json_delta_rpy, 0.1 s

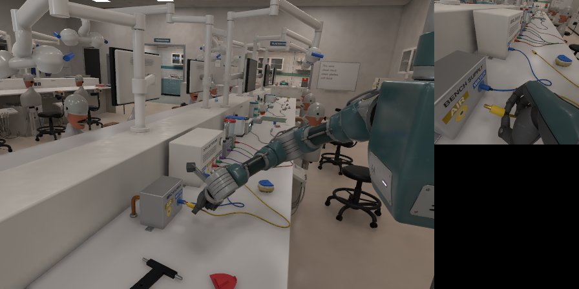R 547 -228 924, 51 0 -86, 0 -100 0, 0, tips 18 35 107, 20 53 108, 7 45 65, -10 42 59, -22 41 53. Base. Camera 271 523 1385, 26 -93 -27, -96 -29 6

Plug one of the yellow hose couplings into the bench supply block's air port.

{"arm": {"position": {"x": 8.0, "y": 3.1, "z": -10.2}, "index": {"index_x": 0.2, "index_y": -1.0, "index_z": -1.1}, "middle": {"middle_x": 0.0, "middle_y": 0.0, "middle_z": -0.9}, "ring": {"ring_x": 0.3, "ring_y": 0.2, "ring_z": -1.0}}}
